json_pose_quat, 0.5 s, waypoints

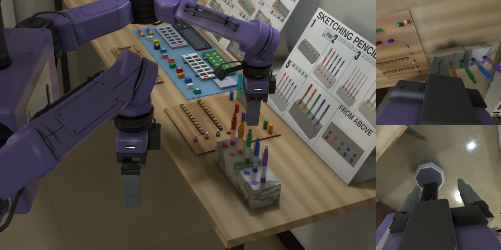R 341 -202 246, 0 0 -100, 0 -100 0, 94. L 583 201 118, 0 -4 -100, 4 -100 4, 5. Base. Camera 442 -1065 953, -1 83 -56, 100 2 2
{"right": {"position": [0.341, -0.202, 0.246], "rotation": [0.000, 1.000, 0.001, 0.001], "gripper": 0.094}, "left": {"position": [0.583, 0.201, 0.118], "rotation": [0.022, 1.000, 0.020, -0.001], "gripper": 0.005}, "base": [0.000, 0.000, 0.000]}

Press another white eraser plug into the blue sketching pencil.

{"right": {"rotation": [-0.001, 1.000, 0.001, 0.001]}, "left": {"position": [0.597, 0.095, 0.173], "rotation": [0.003, 1.000, 0.016, -0.002], "gripper": 0.007}, "base": [0.000, 0.000, -0.001]}
